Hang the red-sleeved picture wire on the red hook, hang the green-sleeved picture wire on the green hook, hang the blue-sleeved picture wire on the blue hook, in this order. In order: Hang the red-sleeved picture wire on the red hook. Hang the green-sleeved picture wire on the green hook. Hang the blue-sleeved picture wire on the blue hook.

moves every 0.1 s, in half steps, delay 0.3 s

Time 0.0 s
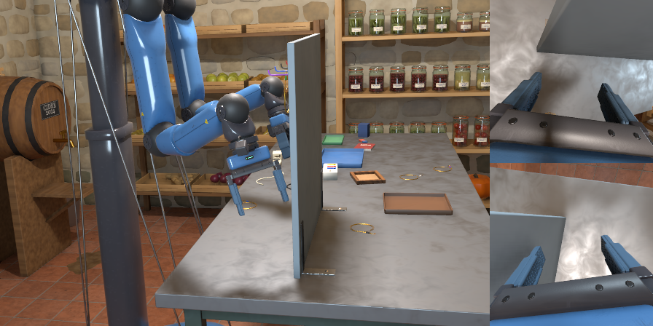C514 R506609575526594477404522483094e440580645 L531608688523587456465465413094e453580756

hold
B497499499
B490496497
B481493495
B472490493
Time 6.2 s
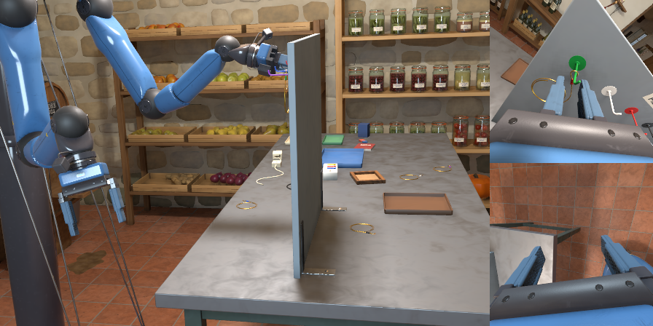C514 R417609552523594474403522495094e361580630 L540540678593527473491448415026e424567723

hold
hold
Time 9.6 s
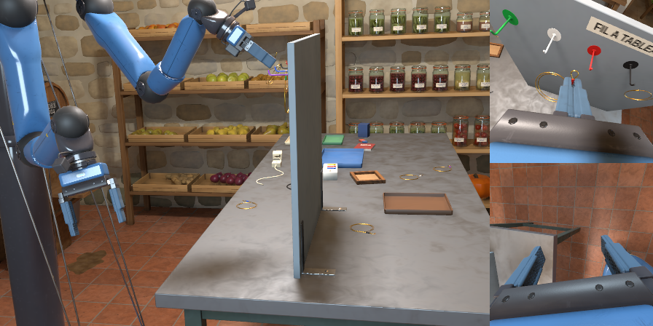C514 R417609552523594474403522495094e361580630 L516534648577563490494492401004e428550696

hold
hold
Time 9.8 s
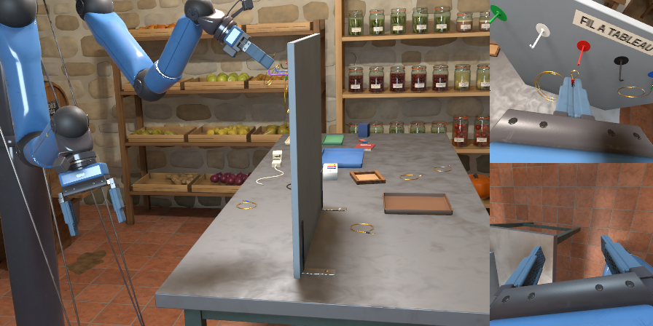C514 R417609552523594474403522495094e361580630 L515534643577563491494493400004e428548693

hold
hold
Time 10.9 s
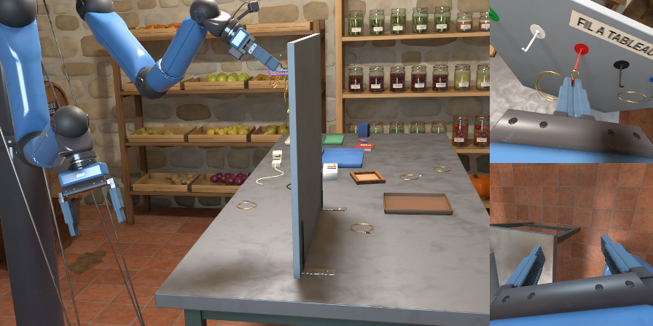C514 R417609552523594474403522495094e361580630 L520536642577563491495492400004e429547693

L506508499500500498500
L508508499499500494500
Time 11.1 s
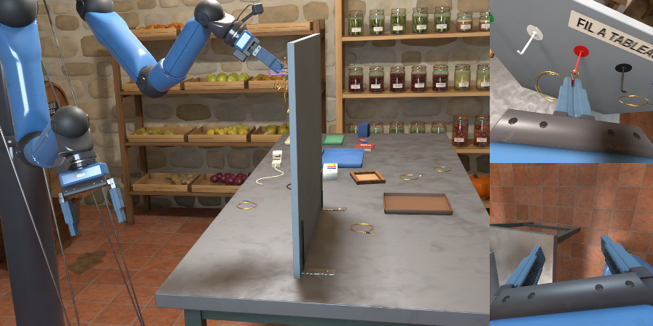C514 R417609552523594474403522495094e361580630 L522537642577563491495492400004e430546693

L508508497497500490500
L510506497491498485500
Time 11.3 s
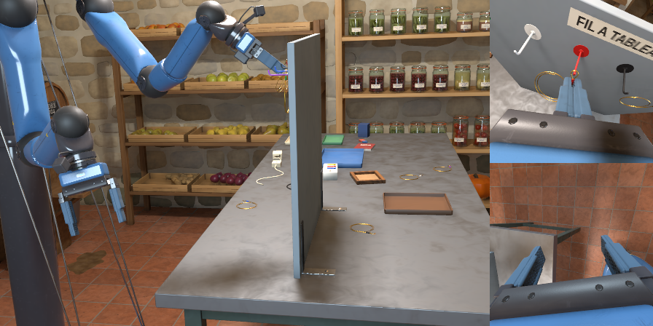C514 R417609552523594474403522495094e361580630 L523538641577563491495492400004e430546693

L512504495484496479500
L514502495480496476500
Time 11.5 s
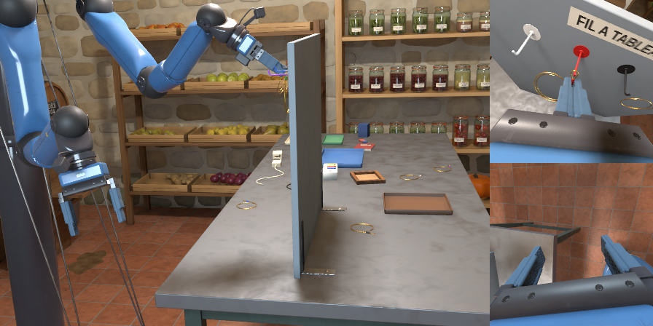C514 R417609552523594474403522495094e361580630 L524539641579561491495491400004e430547694

L514502495478496474500
L515502493476496474500
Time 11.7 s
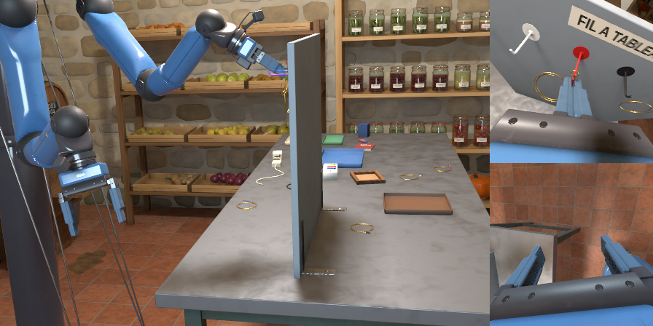C514 R417609552523594474403522495094e361580630 L525540641581557490495489401004e429549695

L515500493474498474500
L511500493478498480500
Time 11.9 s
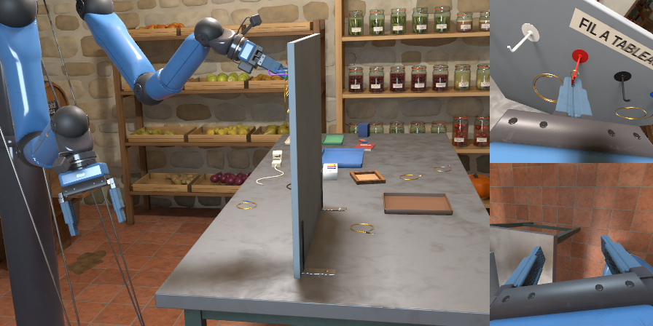C514 R417609552523594474403522495094e361580630 L527540640587547486496480402004e427552697

L508500495485500485500
L504500498
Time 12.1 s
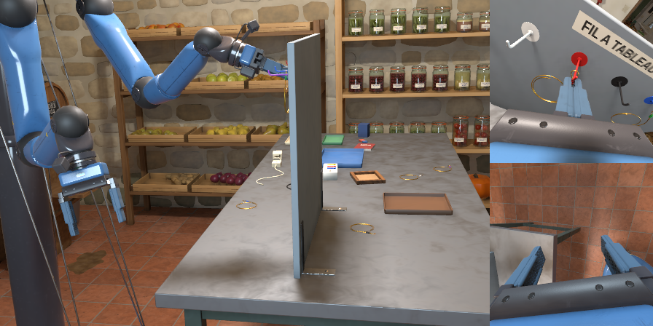C514 R417609552523594474403522495094e361580630 L528540639592536484495471405004e425555699

L502500502498500498500
L500498502
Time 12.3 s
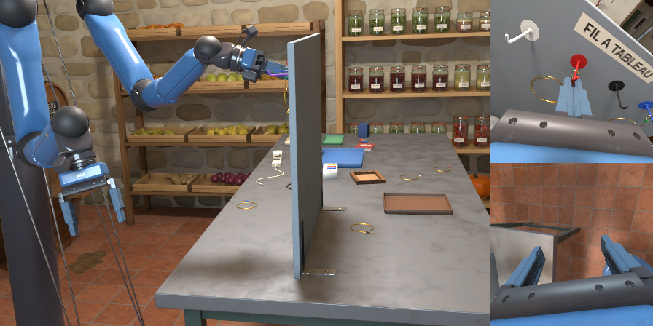C514 R417609552523594474403522495094e361580630 L529540638594529482493464407004e423557700

hold
L500500500500500500522
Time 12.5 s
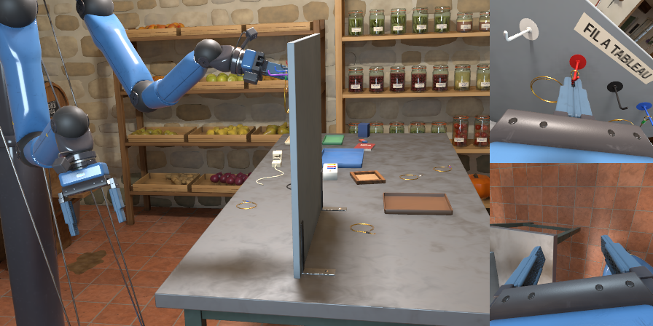C514 R417609552523594474403522495094e361580630 L530541638595526481492462408004e422558701

hold
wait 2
L498498500
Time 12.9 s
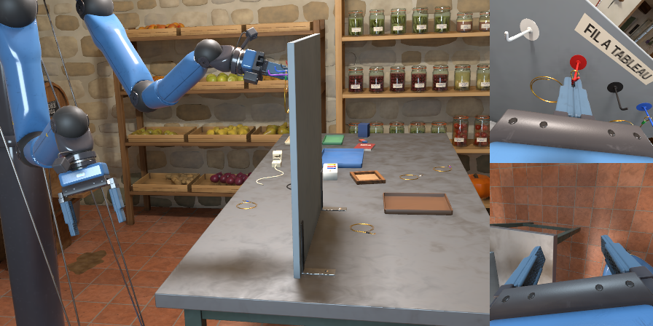C514 R417609552523594474403522495094e361580630 L530541638595526481492462408004e423558701

hold
hold
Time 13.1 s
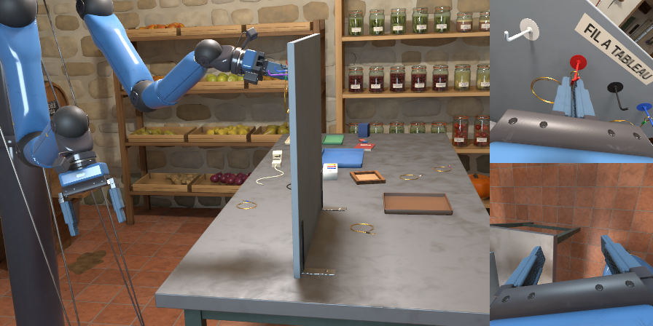C514 R417609552523594474403522495094e361580630 L530541638595526481492462408016e423558701

hold
hold
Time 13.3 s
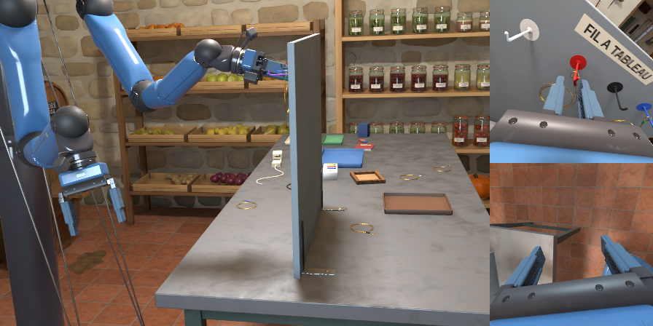C514 R417609552523594474403522495094e361580630 L530540638595526481492462408026e423558701

L488500503
L474500506
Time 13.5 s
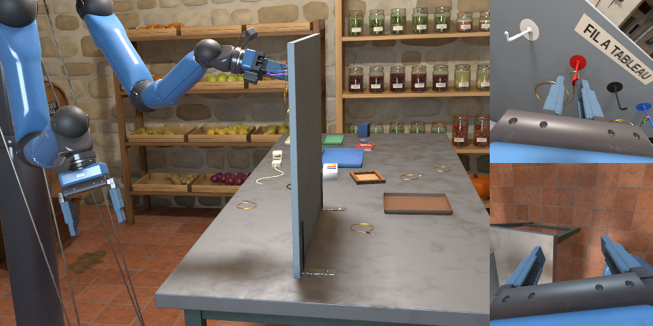C514 R417609552523594474403522495094e361580630 L530540638595526481492462408026e423558701

L455500510
L438500507
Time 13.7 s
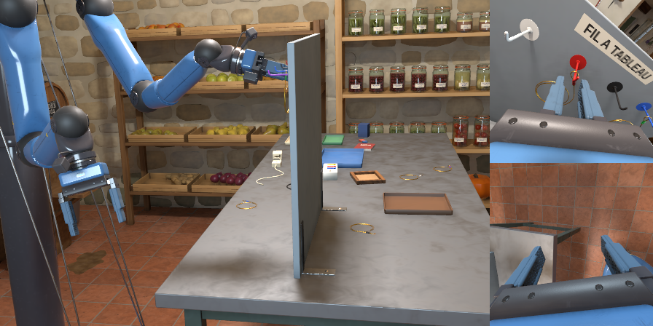C514 R417609552523594474403522495094e361580630 L530540638595526481492462408026e423558701

L438500481496502500500
L445498446492504499500
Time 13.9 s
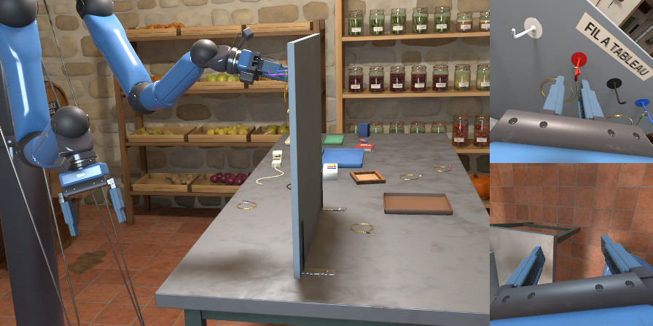C514 R417609552523594474403522495094e361580630 L526541639595526481492462408026e421559702

L461498419490506499500
L474498404490508501500
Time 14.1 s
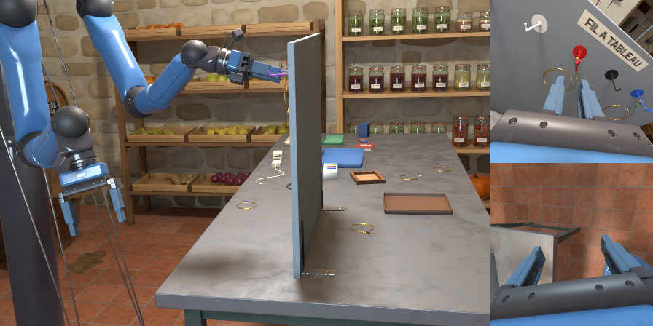C514 R417609552523594474403522495094e361580630 L519541640594526480492462408026e417562703

L479500397490508501500
L477500400488508499500
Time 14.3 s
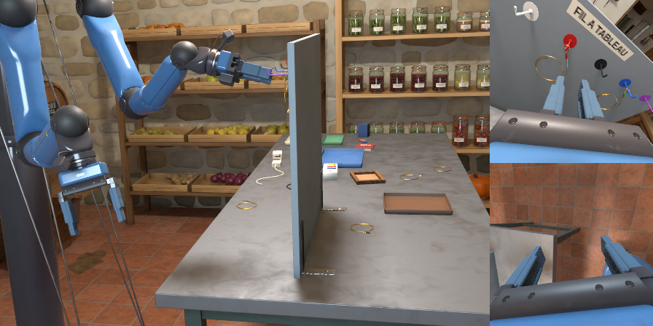C514 R417609552523594474403522495094e361580630 L513540633594525478490458410026e414563702

L478498410488508499500
L479498421490508501500
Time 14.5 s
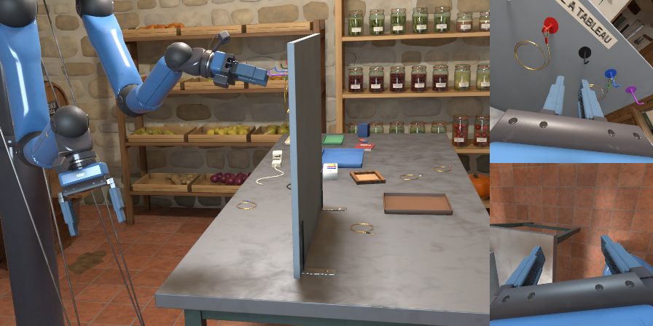C514 R417609552523594474403522495094e361580630 L511540621593525474487455412026e414560697

L485498443494506501500
L491500467496504500500
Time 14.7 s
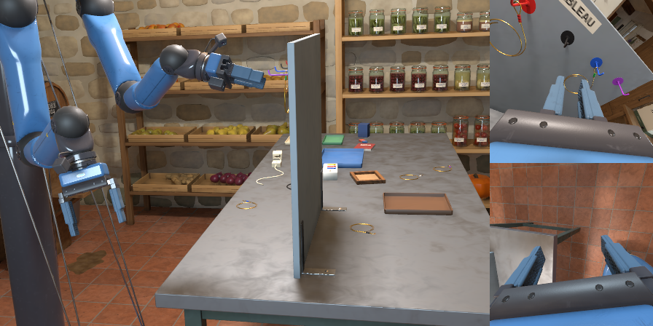C514 R417609552523594474403522495094e361580630 L508541610593523470485451414026e414557692

L497500484
hold
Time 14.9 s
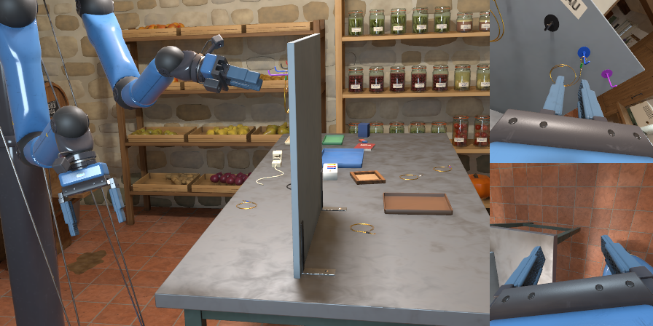C514 R417609552523594474403522495094e361580630 L506540602592522467483448416026e413553688

hold
hold
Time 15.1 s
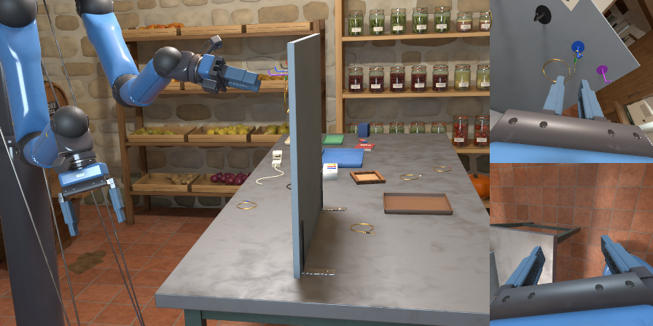C514 R417609552523594474403522495094e361580630 L505540600591522466482447417026e413551686

hold
L512500499
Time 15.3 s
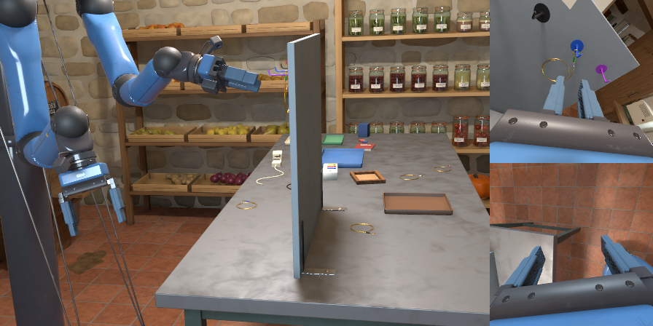C514 R417609552523594474403522495094e361580630 L505540599591522466482447417026e413551686

L526500496
L541498490502500500500
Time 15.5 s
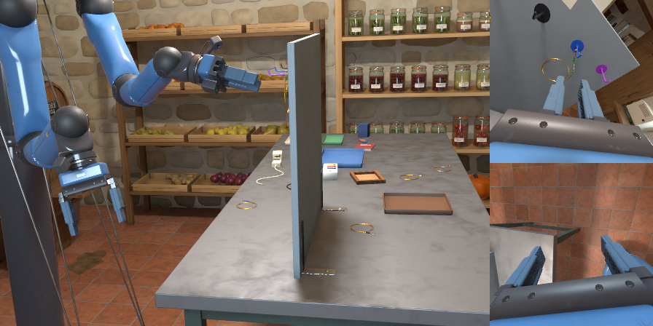C514 R417609552523594474403522495094e361580630 L505540599591522466482447417026e413551686

L553498487
L551498490
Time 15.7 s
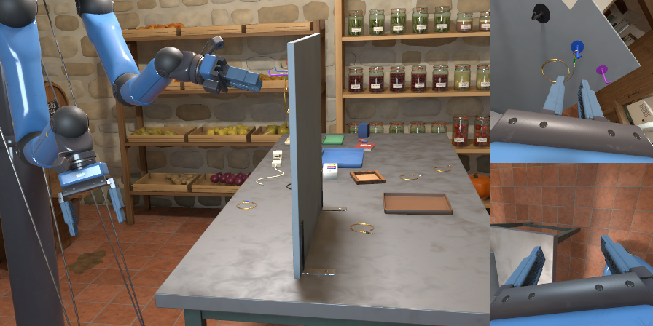C514 R417609552523594474403522495094e361580630 L507541599591522466482447417026e414551685

L542498492
L530498493
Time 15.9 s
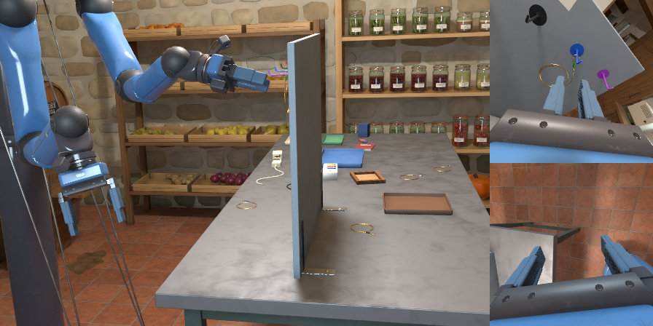C514 R417609552523594474403522495094e361580630 L512540598592522466482448417026e416548684

L520498494
L510498499
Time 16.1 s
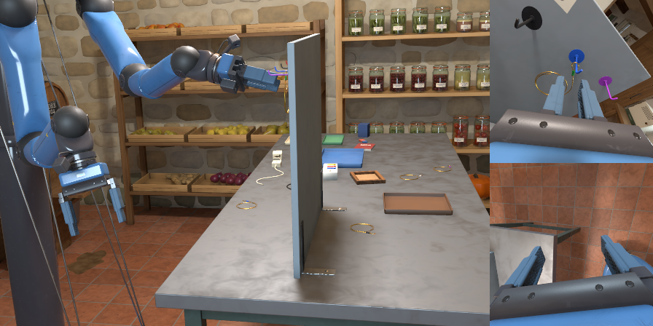C514 R417609552523594474403522495094e361580630 L518540597591522466482448417026e420543682

hold
L500500500
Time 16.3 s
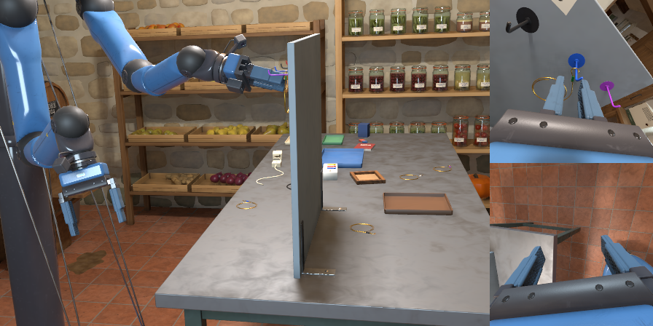C514 R417609552523594474403522495094e361580630 L521540596591522466482448417026e422540681

hold
hold
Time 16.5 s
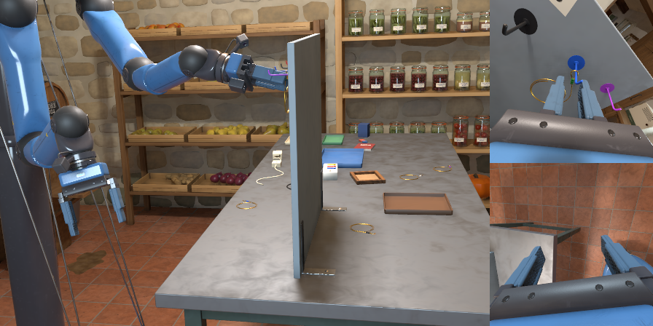C514 R417609552523594474403522495094e361580630 L522540596591522466482448417026e423539681

hold
L500498500502500500474
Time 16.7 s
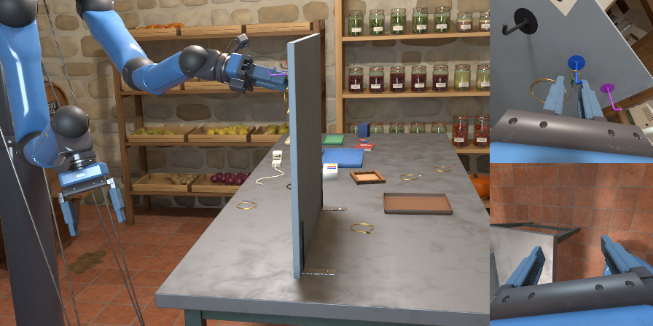C514 R417609552523594474403522495094e361580630 L522540596591522466482448417026e423539681

hold
hold
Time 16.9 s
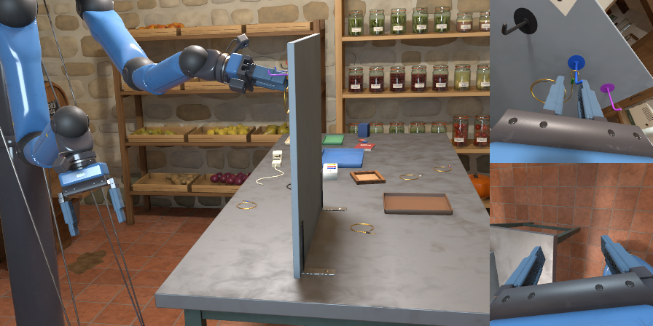C514 R417609552523594474403522495094e361580630 L522540596591522466482448417026e423539681

hold
L500500502
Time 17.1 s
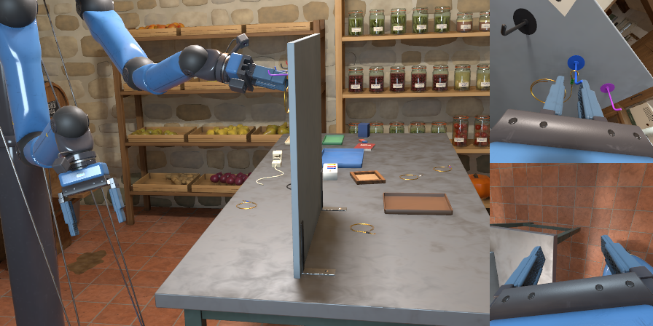C514 R417609552523594474403522495094e361580630 L522540595591522466482449416026e423539681

hold
hold
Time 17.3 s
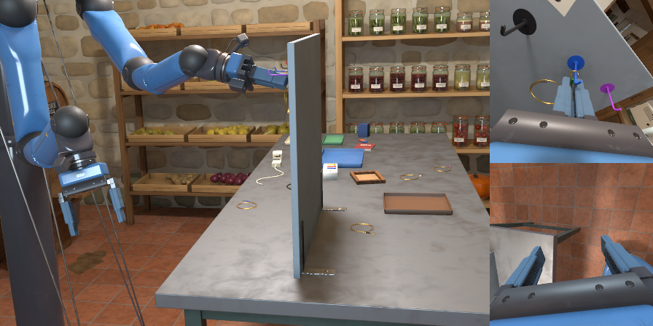C514 R417609552523594474403522495094e361580630 L522540595591522466482449416005e423539681

hold
hold
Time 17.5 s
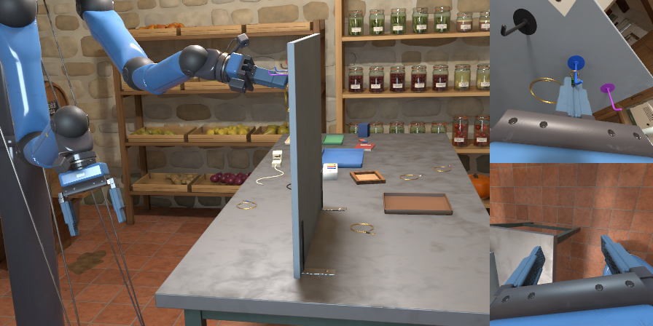C514 R417609552523594474403522495094e361580630 L522540596591522466482449416004e423539681

hold
L496498502506500501500
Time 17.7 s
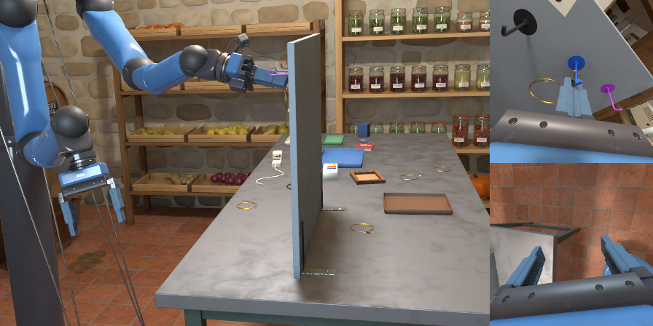C514 R417609552523594474403522495094e361580630 L522540596591522466482449416004e423539681

L492496505514498505500
L487496507523500510500
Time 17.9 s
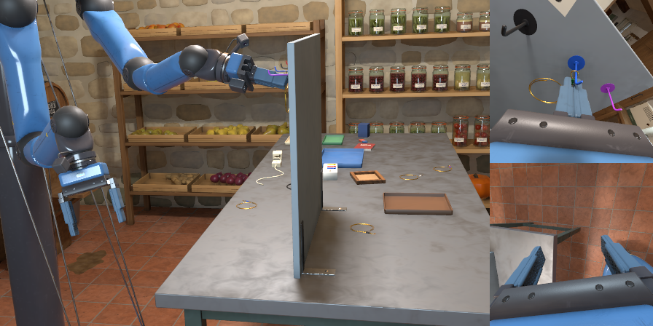C514 R417609552523594474403522495094e361580630 L522540596591522466482449416004e423539681

L485496507529502516500
L483498508532504519500
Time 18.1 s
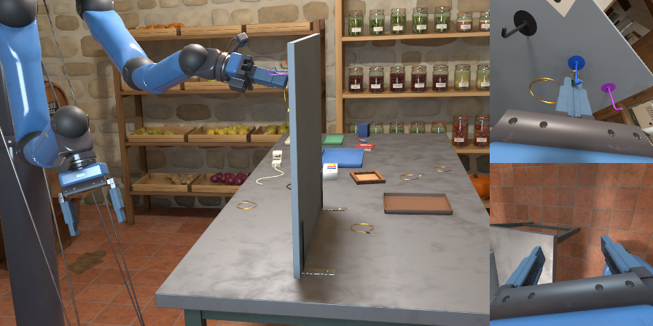C514 R417609552523594474403522495094e361580630 L521540596591524467482451414004e423539681

L483500508530504522500
L485498507528506522500
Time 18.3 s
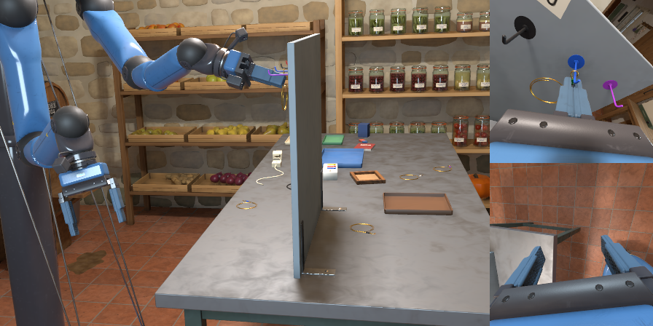C514 R417609552523594474403522495094e361580630 L520540597590531470484459410004e423538680

L487496507526506524500
L489494507520504522500
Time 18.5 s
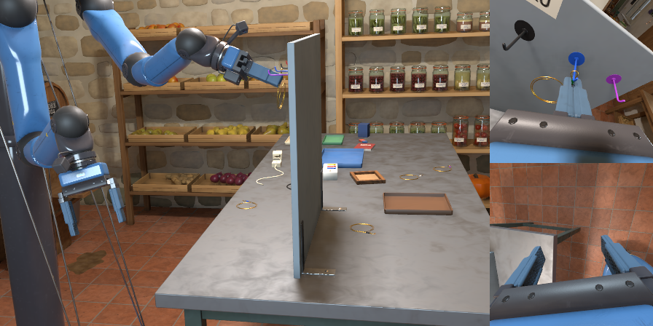C514 R417609552523594474403522495094e361580630 L518540598587541473485469406004e424536678

L488494505514502519500
L490492505509502513500
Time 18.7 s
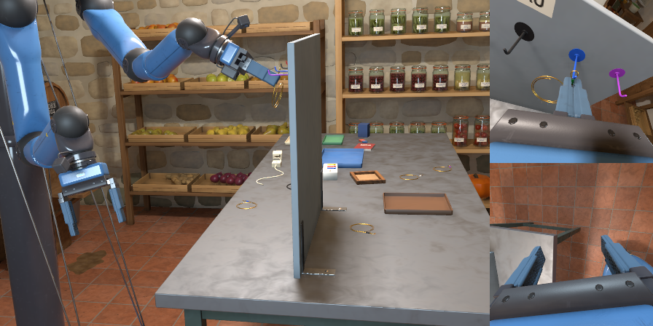C514 R417609552523594474403522495094e361580630 L516540598582551476485478404004e425532677

L490490505505500510500
L488486503
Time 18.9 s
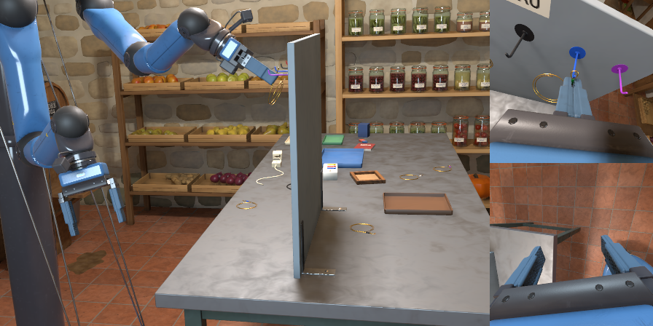C514 R417609552523594474403522495094e361580630 L515539599578559478485484402004e426528675

L484484503
L473480508500500496500
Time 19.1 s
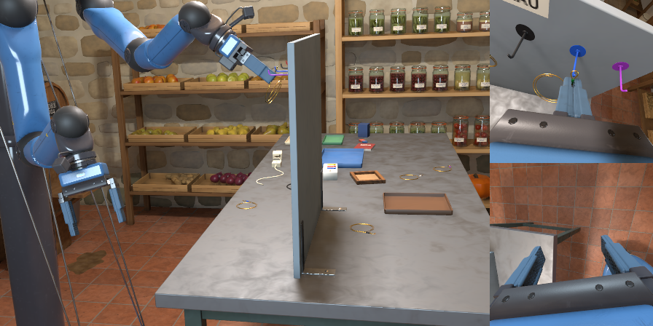C514 R417609552523594474403522495094e361580630 L514538599575563480485486402004e427525675

L465478517499500494500
L478484550
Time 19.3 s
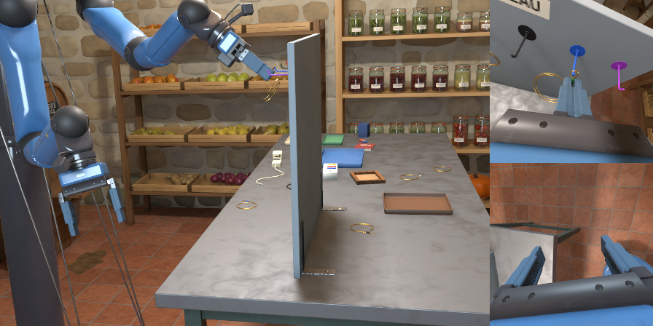C514 R417609552523594474403522495094e361580630 L513537600574564480486486402004e427524674

L501492584500498498500
R500498502 L517500605
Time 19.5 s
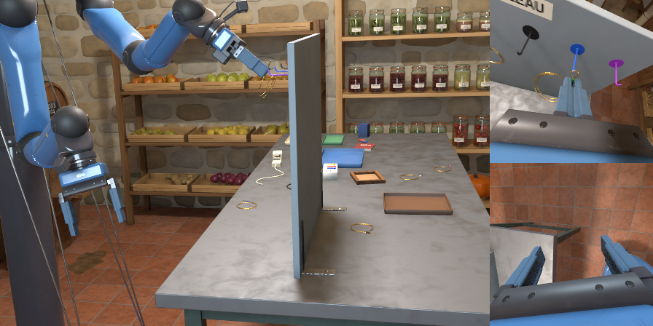C514 R417609552523594474403522495094e361580630 L509534601575563480485486402004e425527674

L524502610500496500500
L526502610
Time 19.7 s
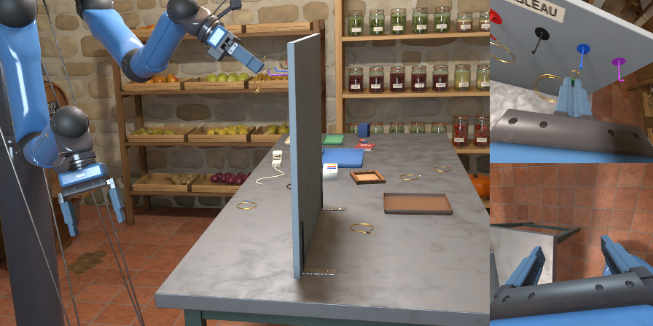C514 R417609552523594474403523495094e361580630 L508533607576562480485486402004e424533677

L523500608502496500500
L521500607
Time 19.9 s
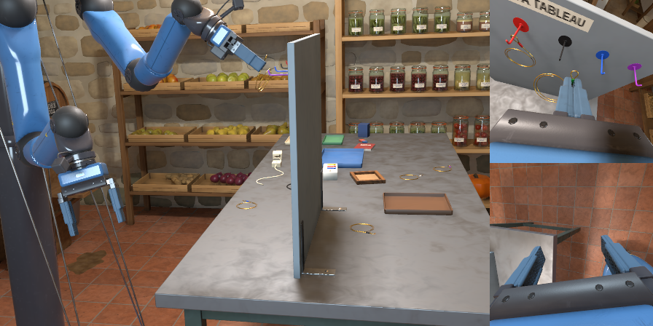C514 R417609552523594474403523495094e361580630 L510533619576562480486486402004e425540682

L521500607
L521500609500496500500
